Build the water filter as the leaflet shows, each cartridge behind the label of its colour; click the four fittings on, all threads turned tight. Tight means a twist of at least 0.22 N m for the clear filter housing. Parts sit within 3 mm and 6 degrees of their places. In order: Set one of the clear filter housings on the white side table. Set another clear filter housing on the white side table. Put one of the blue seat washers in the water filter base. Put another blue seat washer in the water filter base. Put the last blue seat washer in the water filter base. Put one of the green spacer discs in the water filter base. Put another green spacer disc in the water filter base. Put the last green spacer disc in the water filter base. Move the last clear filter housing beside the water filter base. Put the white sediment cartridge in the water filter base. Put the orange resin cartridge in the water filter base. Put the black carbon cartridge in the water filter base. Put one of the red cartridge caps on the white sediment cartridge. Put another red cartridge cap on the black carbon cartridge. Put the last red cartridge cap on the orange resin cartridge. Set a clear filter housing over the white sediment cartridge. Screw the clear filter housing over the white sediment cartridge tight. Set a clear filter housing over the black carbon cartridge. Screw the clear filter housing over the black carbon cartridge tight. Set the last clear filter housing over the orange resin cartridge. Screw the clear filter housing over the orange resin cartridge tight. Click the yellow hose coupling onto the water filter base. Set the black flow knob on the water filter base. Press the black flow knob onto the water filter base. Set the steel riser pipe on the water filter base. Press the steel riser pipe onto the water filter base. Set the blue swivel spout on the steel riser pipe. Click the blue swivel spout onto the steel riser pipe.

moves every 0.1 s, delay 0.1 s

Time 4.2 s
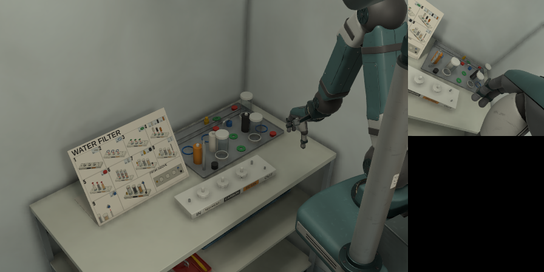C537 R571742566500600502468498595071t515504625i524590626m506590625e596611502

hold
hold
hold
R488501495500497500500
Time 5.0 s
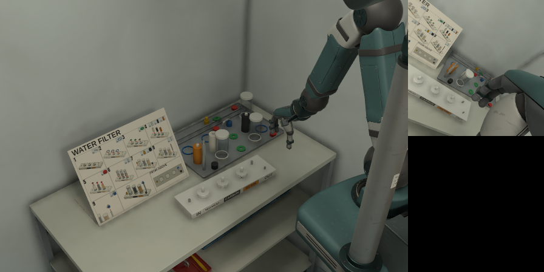C537 R558740560500600500456500590071t515504625i524590626m506590625e592610499

R454501468500485500500
R455500464500485501500
R457500463500486501500
R465500467500488501500
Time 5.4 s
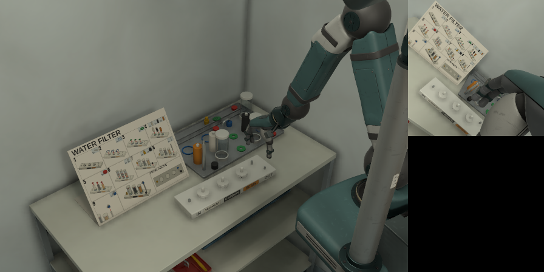C537 R539741548500600500437500578071t515504625i524590626m506590625e586610495

R474500474499491501500
R485500484499495500500
R493500493
hold
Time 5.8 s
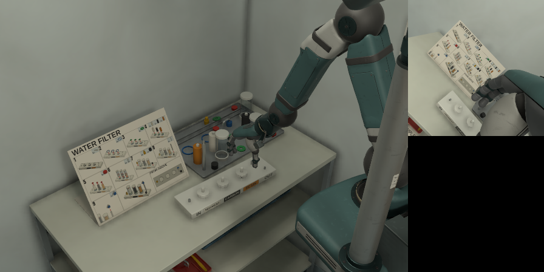C537 R528741537500600500427500569071t515504625i524590626m506590625e582610492

hold
hold
hold
B500500498
B501500493
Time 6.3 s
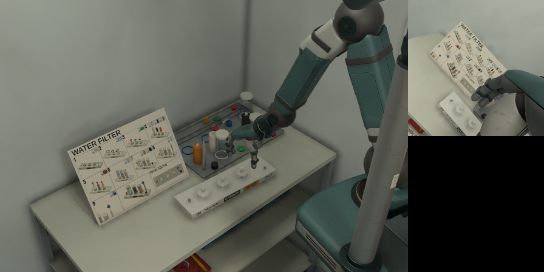C537 R528741537500600500427500569071t515504625i524590626m506590625e581611492

B501500484
B502500475
R501500501 B502500467
B503500460
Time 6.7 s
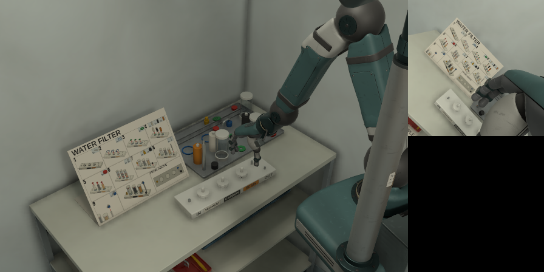C537 R531741541500600500430500572071t515504625i524590626m506590625e583611494

B503500453
B504500446
B504500440
R501500501 B505500434
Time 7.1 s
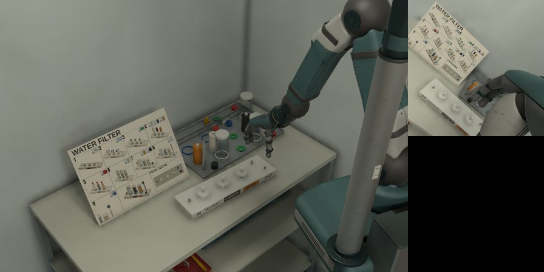C537 R543741552500600500440500580071t515504625i524590626m506590625e588611499

B505500429
B505500425
B505500422
B506500419
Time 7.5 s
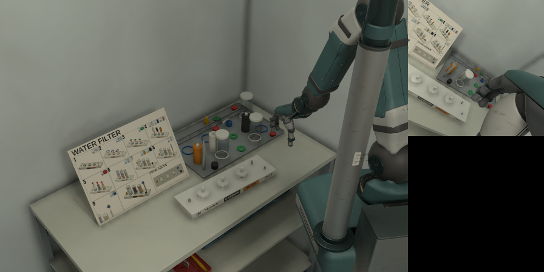C537 R564741567500600500458500591071t515504625i524590626m506590625e597611505

B506499416
B506499415
B506499415
B506499416
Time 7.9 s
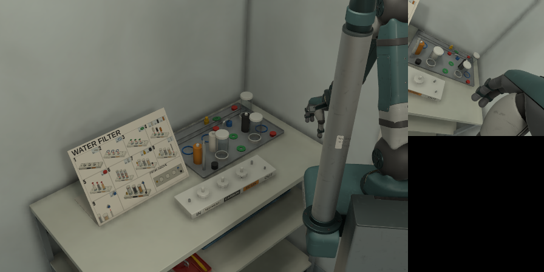C537 R592741578500600500482500598071t515504625i524590626m506590625e609611510

B506499417
B506500419
B506500422
B505500426
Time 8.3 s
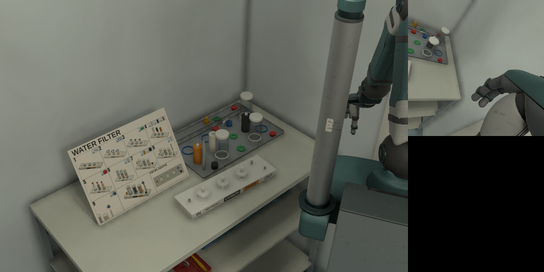C537 R622741582500600500506500600071t515504625i524590626m506590625e622611512

B505500430
B505500436
B504500441
B503500447
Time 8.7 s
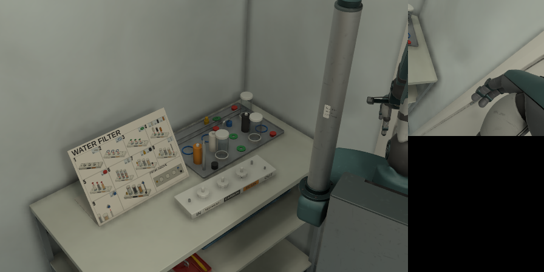C537 R648741580500600500527500596071t515504625i524590626m506590625e633611512

B503500455
B503500463
R499500500 B502500470
B502500478
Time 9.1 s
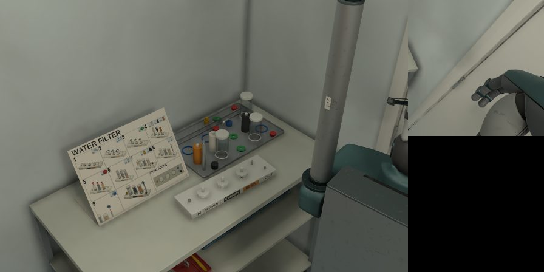C537 R664741575500600500540500592071t515504625i524590626m506590625e640611510

B501500486
hold
B502500503
B505500511
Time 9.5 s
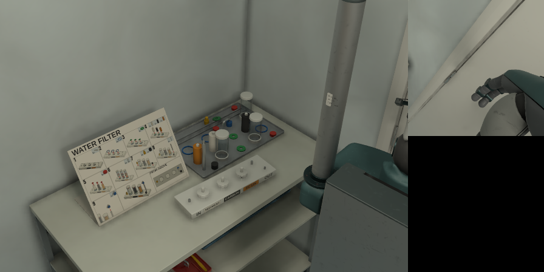C537 R669741573500600500544500590071t515504625i524590626m506590625e642611509

R500500501 B508500519
B511500527
B515500534
B518501541
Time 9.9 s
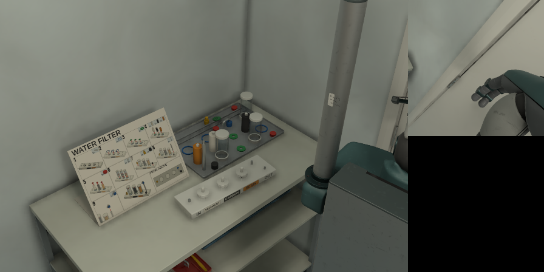C537 R666741578500600500540500592071t515504625i524590626m506590625e642611512

R500500501 B521501548
B523501553
B526501558
R499500500 B528502564
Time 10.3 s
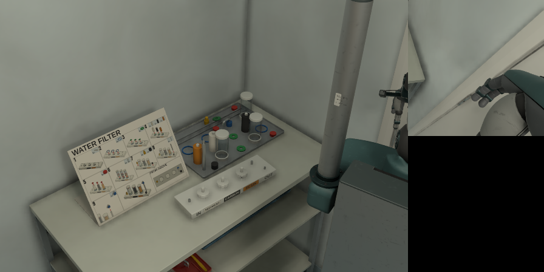C537 R656741591500600500527500596071t515504625i524590626m506590625e641611522

B531502570
B532502573
B534502576
B535503581
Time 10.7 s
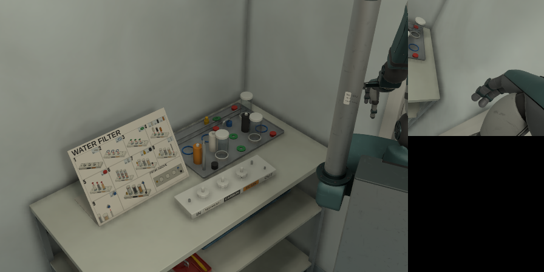C537 R637741606500600500507500600071t515504625i524590626m506590625e637610536

R499500500501499500500 B537503583
B537503583
R499500500500500500500 B537503583
R500500500 B537503585
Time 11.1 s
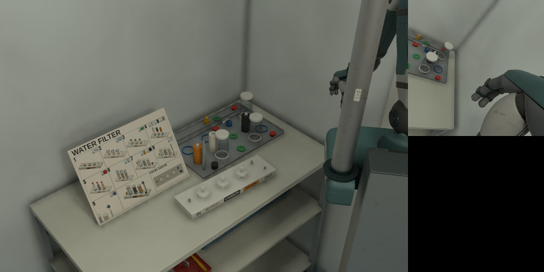C537 R612741619500600500482499598071t515504625i524590626m506590625e629611551

B538503585
B537503583
B536503581
B535503579
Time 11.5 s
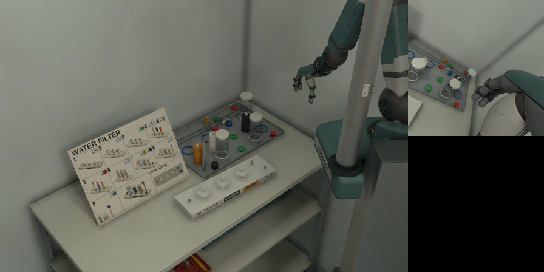C537 R583741626500600500458500591071t515504625i524590626m506590625e616611565

B533503576
B531503571
B530503566
B528502561
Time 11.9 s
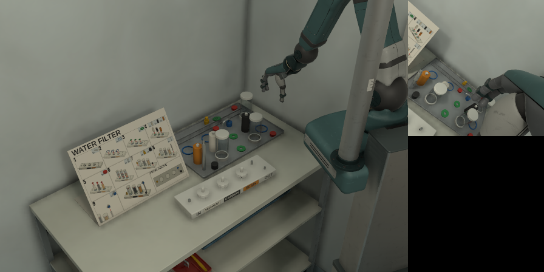C537 R556741626500600500438500579071t515504625i524590626m506590625e603611573

B525502555
B522502550
B519502544
R501500500 B517501537
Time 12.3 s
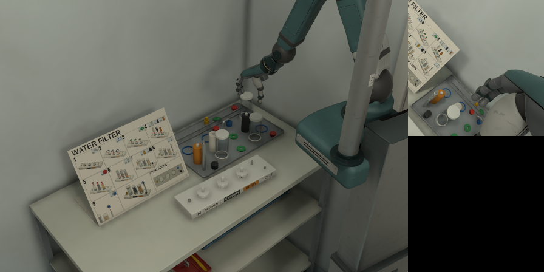C537 R537741622500600500426500567071t515504625i524590626m506590625e591611578

B513501530
B510501524
B507501517
R501499499 B504501509
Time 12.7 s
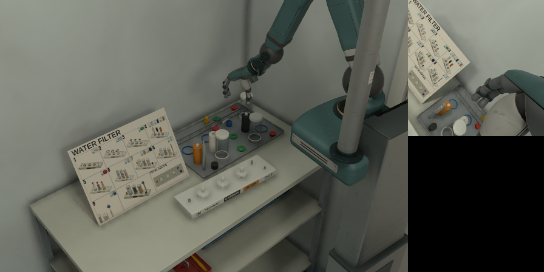C537 R527741619500600500420500560071t515504625i524590626m506590625e585611580

hold
hold
hold
hold
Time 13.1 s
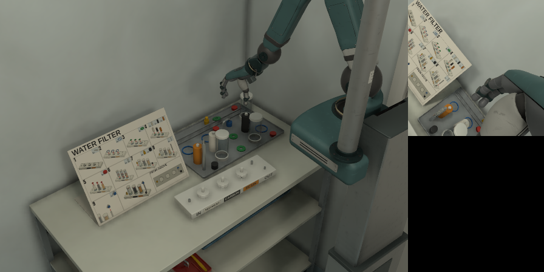C537 R525741619500600500419500559071t515504625i524590626m506590625e584611581

hold
hold
hold
B500500500
